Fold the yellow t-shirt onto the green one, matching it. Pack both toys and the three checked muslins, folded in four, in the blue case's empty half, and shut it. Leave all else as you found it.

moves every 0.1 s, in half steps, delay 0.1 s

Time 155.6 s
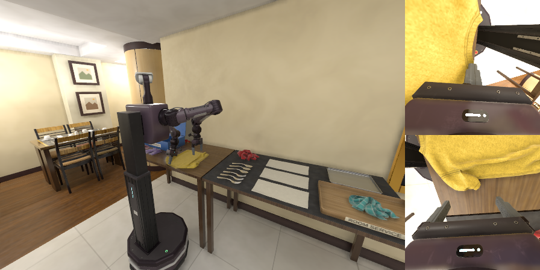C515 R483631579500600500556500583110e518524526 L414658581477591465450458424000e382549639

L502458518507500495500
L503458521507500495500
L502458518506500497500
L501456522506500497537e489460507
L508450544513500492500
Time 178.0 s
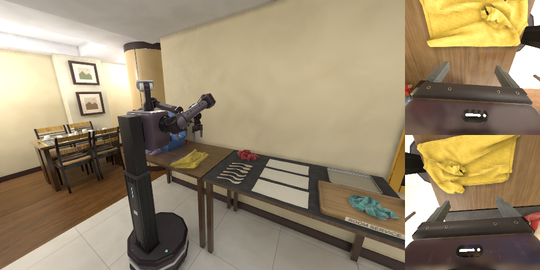C515 R484606600500600500556500583110e507515532 L442614627500600499436499423110e373519636

R512520469 L509528461500532498487
R510520471 L507528461500532500500e529504492
R508520473 L507528463500532500494
R510520473502498500500 L507528463500532500500
R512522471 L507530463500532500495
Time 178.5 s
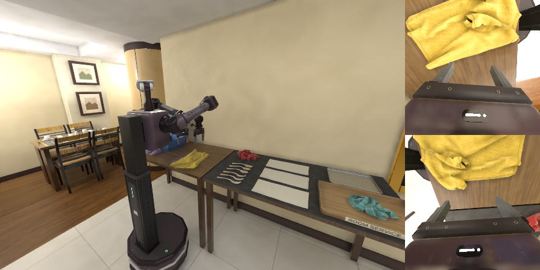C515 R488612593500600500556500583110e511518525 L445622617500600500415500447087e381521634

R512522471500500500500 L507530461500532498500
R510520471 L507528461500530498494
R508520471 L507528463500530500500
R510520473 L507528463500532500494
R510520473e506508485 L509528463500532498500
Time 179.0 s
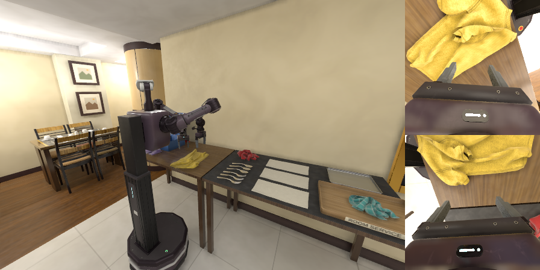C515 R491618585500600500555500583110e515522519 L448631606500600500403500475070e389525631

R507516479e504504488 L508524471500532498500
R501506490 L506516483500534500500
L507508493500536500496e520494485
L507506495500536500500
L505508495500534500500
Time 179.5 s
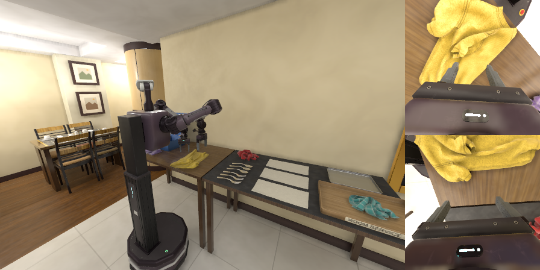C515 R493621581500600500555500583110e515522517 L451636601500600500400500508066e395525627

L505508493500534498500
L507506493500536498496
L507508493500536500500
L507508493500536500500
L507506493500536500500
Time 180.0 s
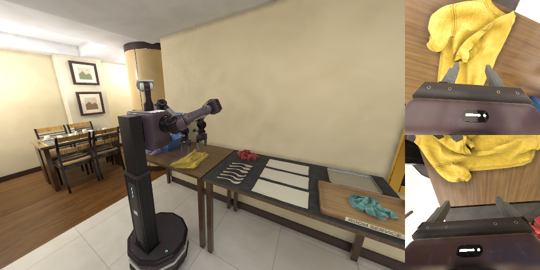C515 R493621581500600500555500583110e515522517 L453639599500600500409500542062e399524624

L505504497500526500500
L500502498500512500500
L498500498500502498497
L496498499500500498497
L496498499500500500497
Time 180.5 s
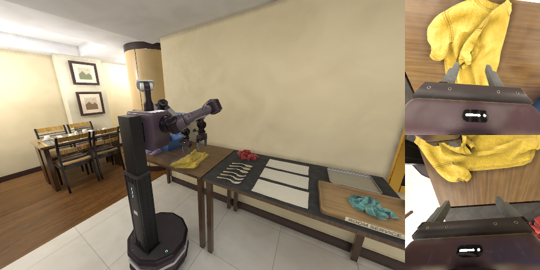C515 R493621581500600500555500583110e515522517 L455640598500600500417500556062e400524623

L498498500500500500497
hold
hold
hold
L502524498500498500497e515516494
L506550497500498500492e525532491
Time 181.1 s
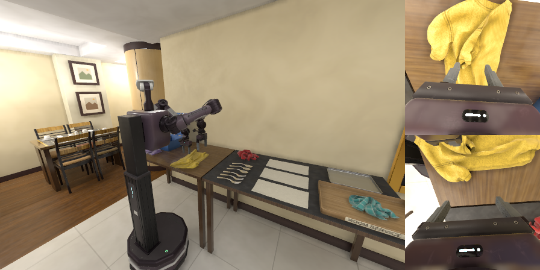C515 R493621581500600500555500583110e515522517 L455640598500600500417500556056e401525622

L510556497e525548497
L512554498500502498495e517562506
L508556497e516562504
L506552497500500500500e514564502
L504530499e503544506
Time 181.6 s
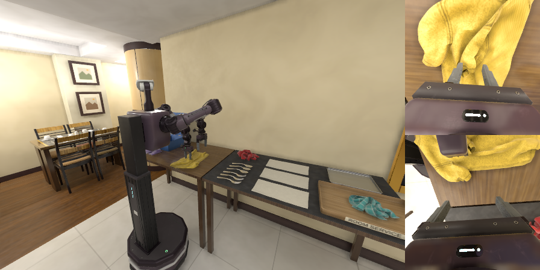C515 R493621581500600500555500583110e515522517 L458657597500600500417500556046e406541623

Le499518504
hold
L496498499500500498460
L496498499500500500460
L498498500500500500460
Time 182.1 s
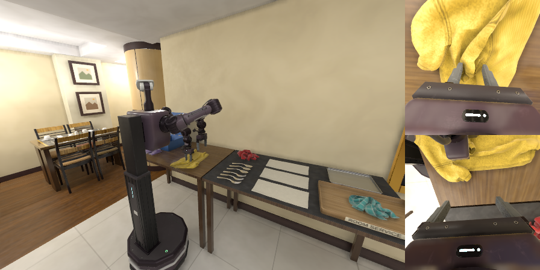C515 R493621581500600500555500583110e515522517 L458659597500600500417500556046e406543623

hold
hold
L498498500500500500469
hold
hold
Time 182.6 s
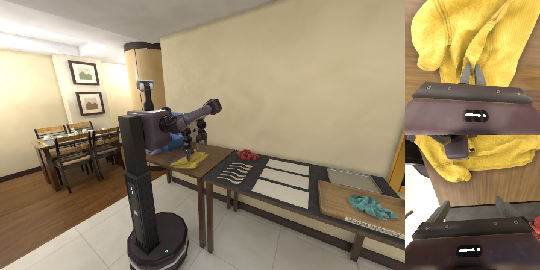C515 R493621581500600500555500583110e515522517 L459659597500600500417500556004e406543623

hold
hold
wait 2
R493480519 L490482503
R489460539 L483464506
R486452546 L481456507
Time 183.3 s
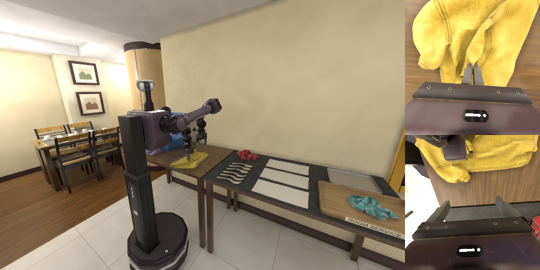C515 R492616587500600500555500583110e514520520 L457654598500600500417500556003e404540625

R486454545 L479460509
R485466536 L466472516498500498500
R482478528 L450482526497500494500e447476533
R479482523 L444488529495500491500
R479480523 L443488531495500493500
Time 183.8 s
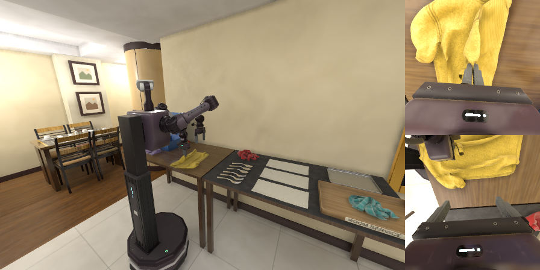C515 R488609595500600500555500583110e510516528 L447648604504600498417505556003e392533632

R481482524 L443488531495500493500
R481482522 L444488529495500493500
R481482522 L446488529495500493500
R481484522e482488526 L446490529495500491500e414504527
R488490513 L448500527493500489500e401528529
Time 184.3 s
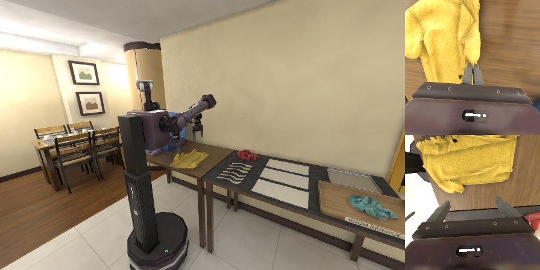C515 R484604602500600500555500583110e506514534 L432645612512599493418514555003e370531641

R494494503 L448512527491500489500e398550524
L450518527491500489500e391558517
L452518528492500487500e390556505
L452518526492500487500e394554494
L452516526492500487500e405550483
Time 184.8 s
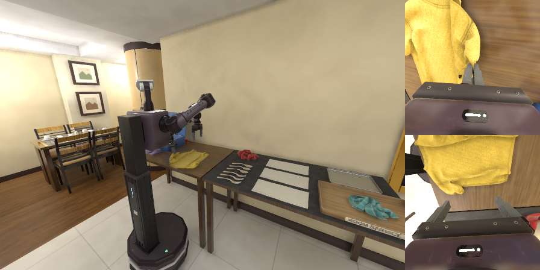C515 R483603603500600500555500583110e505513534 L419650621523596485420528554003e339545644

L458518525493500489500e428534482
L465520521495498491500
L469520520495498491500
L469520518493500491500
L467520518493500491500
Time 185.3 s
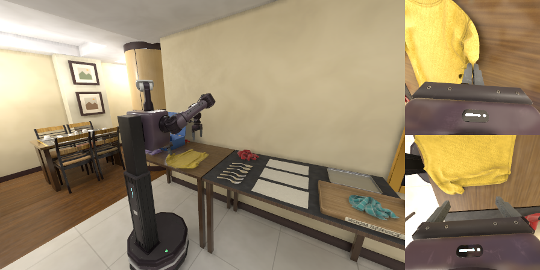C515 R483603603500600500555500583110e505513534 L408655627532592479423538551003e323551639

L469518518495500491500e464522481
L481510509
hold
R503500496
hold
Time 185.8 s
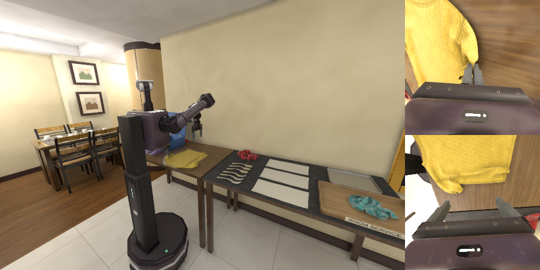C515 R483603603500600500555500583110e505513534 L404658630535591477425542550003e317554636

hold
hold
L500498498
R501498496 L503498496
hold
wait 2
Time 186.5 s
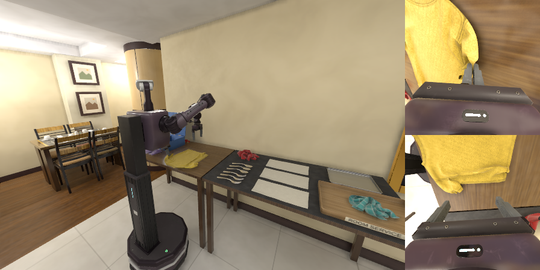C515 R483603603500600500555500583110e506513534 L405658630535591477425542550003e318554637

hold
L507490491505500507500
L514480486510500515500
L516476484511500520500
L516476484513500520500
L514476484513500520500
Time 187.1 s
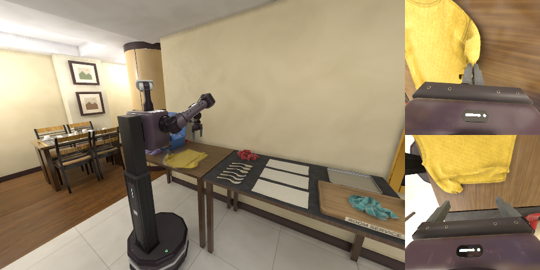C515 R483603603500600500555500583110e505513534 L407654628525595484420530553003e326551641

L515476482513500520500
L519482478513500522500
L523488477515500524500
L525488477517500524500
L526486475517500526500
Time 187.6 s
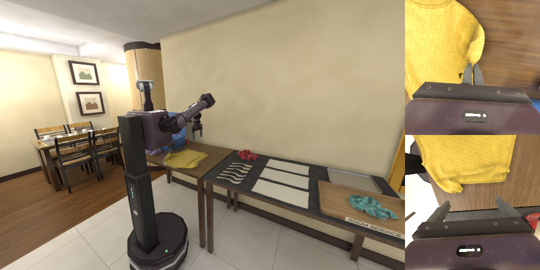C515 R483603603500600500555500583110e505513534 L413649622505600497417506555003e350547645

L524486473517500526500e624486493
L524488475517502524500e624476481
L521494477517500524500e623472468
L519500478515500524500e615474459
L519502480515500524500e608480450
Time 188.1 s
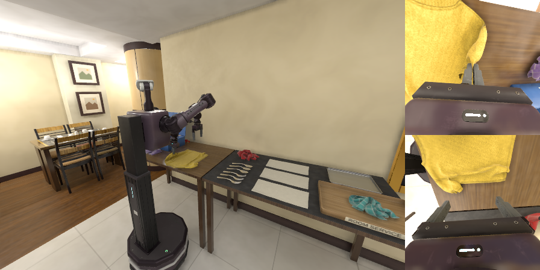C515 R483603603500600500555500583110e505513534 L419647616481597513419477554003e383541639

L519502480515500522500e601488443
L517500480515500522500e593494438
L517502480515500522500e586498433
L521508479514500518500e573512435
L525514477510500515500e560526442
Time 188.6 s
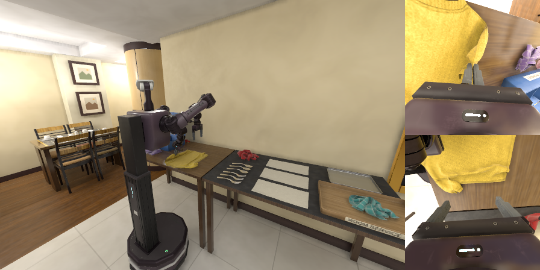C515 R483603603500600500555500583110e505513534 L425648611461588526426453549003e407540621

L523516477508500513500e552530443
L523516477509502511500
L512510485505502507500
hold
hold
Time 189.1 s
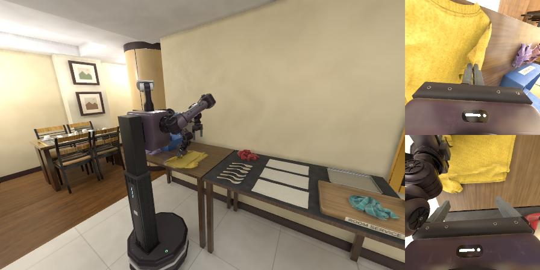C515 R484603602500600500555500583110e505513534 L431652605452582532432443546003e417546610

hold
L498498500
hold
hold
hold
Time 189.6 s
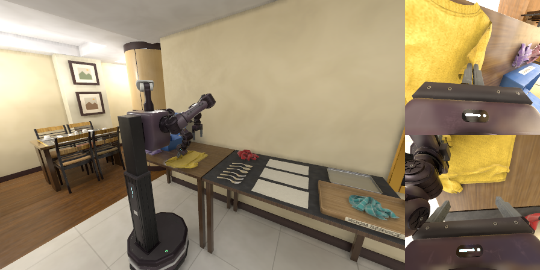C515 R483603603500600500555500583110e505514534 L431652606453582532432443546003e417546610

R517498494 L508504497497500495500
R536498489 L519510494495500491500
R544500488 L523512493493500491500
R544500488 L525512493493500489500
R542498488 L523512493493500489500
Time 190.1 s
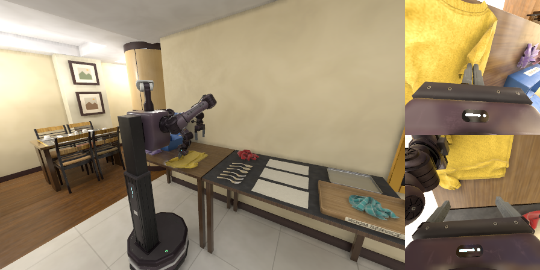C515 R492604600500600500555500583110e508515529 L436654605457586528429449548003e416547611

R538498487e506498487 L521512493493500491527
R521498493 L511506495497500494500
R505498497 L500502498
hold
hold
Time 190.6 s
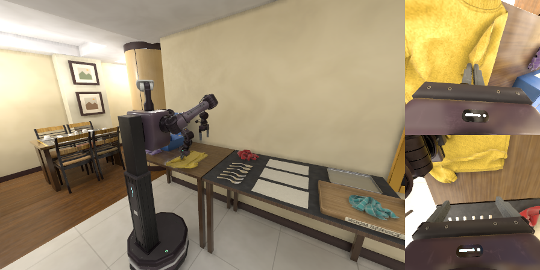C515 R499604598500600500555500583110e509514527 L440656603462589525426455550018e416547612

hold
L500496498498500498505
L507486493493500491500
L516476488488500482505
L520470485485500478500
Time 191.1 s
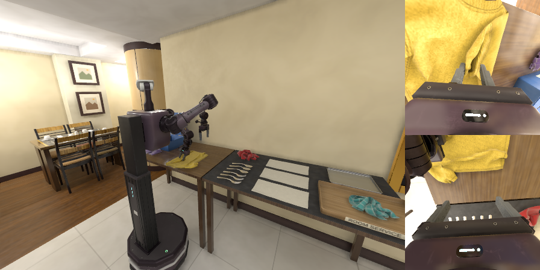C515 R499604598500600500555500583110e509514527 L441654602467592522424460551040e413544616

L520466489485496478512
R490498501 L510458515491484481500
R484498502 L500452546496474485511
R480498501 L494450560497468490500
R480498501 L492452561497466490512
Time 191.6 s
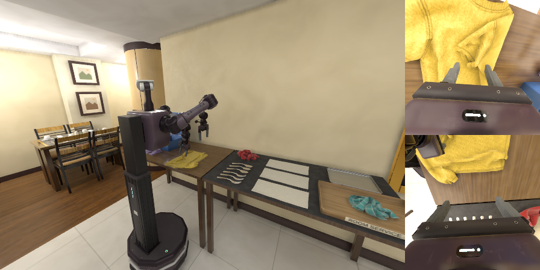C515 R497603599500600500555500583110e509514527 L445643607482598510412479542063e399536628

R482498502 L494450562497466490500
R482498500 L494450560497466490512e448472523
R480498499 L496450560500466488500e452458514
R480498499 L496448560500468488511e454462510
R482498502 L494448560497468490500e452476514
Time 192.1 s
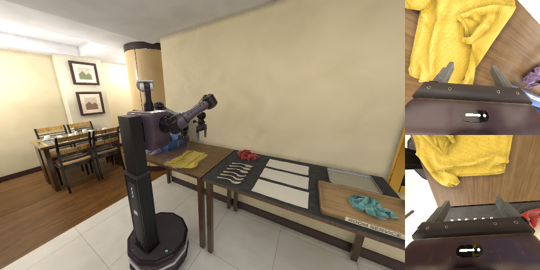C515 R492603599500600500555500583110e508514529 L444630625490599504401490511094e383527635

R482500502 L494450562497466490512
R480500501 L495450564497466490500
R482498500 L496454558497470490500
R490498499 L495470534499482494500
R496498497
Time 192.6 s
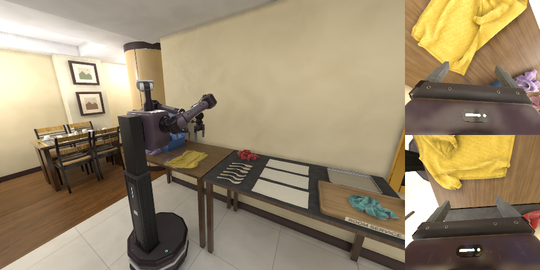C515 R488604600500600500555500583110e507514530 L443616642500600500402500481110e372524638

hold
hold
hold
hold
R496498499 L496500499
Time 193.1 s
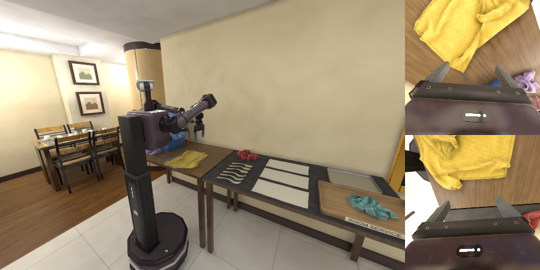C515 R488603600500600500555500583110e507514530 L443616642500600500402500481110e372524638

R496498501
hold
hold
hold
L503532525508512499485
L507566551516524498470
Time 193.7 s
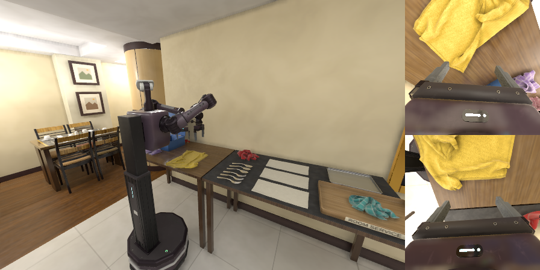C515 R487603600500600500555500583110e507514531 L443617643500600500402500482110e373525638

L507578564518528500500
L507576564518528500460e532534500
L510576562518528498460e533534498
L510574562518528498460e528540500
L510574562518528498470e520558505
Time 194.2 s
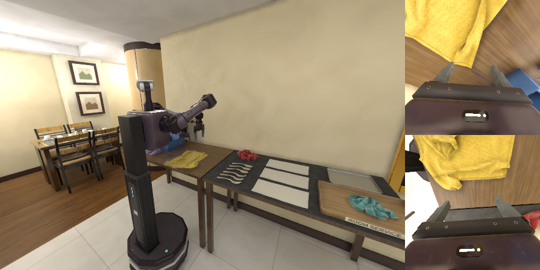C515 R487604600500600500555500583110e507514531 L446639660502599516400501509073e381535639

L510572558516526498500e513568506
L507560539510516497500e512562504
L506548519506506499500e510546499
L505542509
L505538505
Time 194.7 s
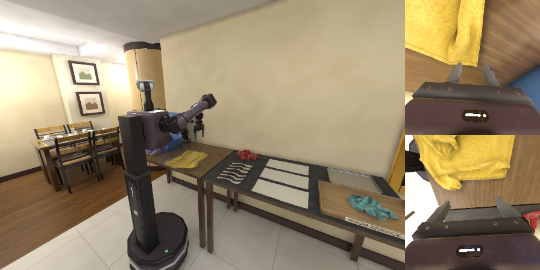C515 R487604600500600500555500583110e507514530 L449656671506597525403500524050e384549639

L503526505
L500516500
L498512500
L496510499
L496506497e500514498
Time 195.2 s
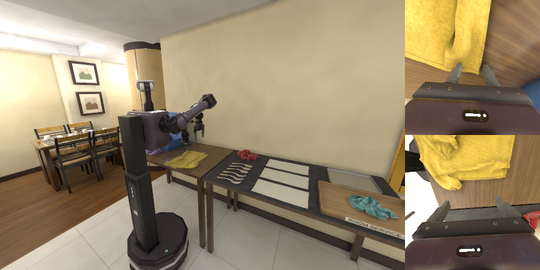C515 R487603600500600500555500583110e507514530 L450662672506597525403500524050e385552638

Le500514498
hold
hold
L494502499500500502495
L492500499500500502490
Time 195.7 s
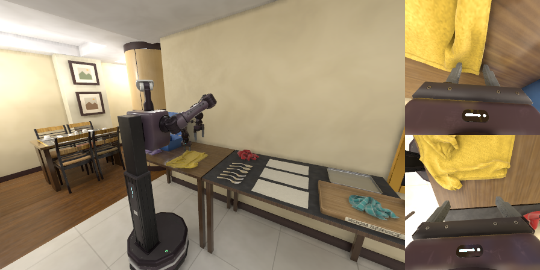C515 R487603600500600500555500583110e507514531 L450662672507596525403501524050e385553639

L492496499
L492494499500500500486e496506501
L494494501e492514503
L492498503500500500495e494512501
L494498501e504510501
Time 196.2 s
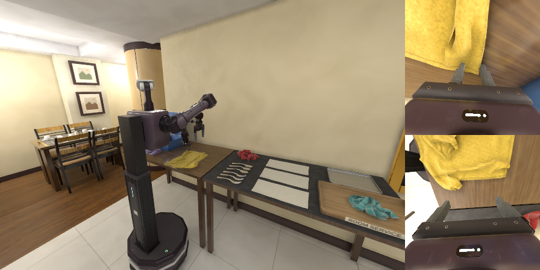C515 R487604600500600500555500583110e507514531 L448662672507597525403501524031e382554640

L496496501500500500497
L495498503
L495498503
L496502499
L496504497
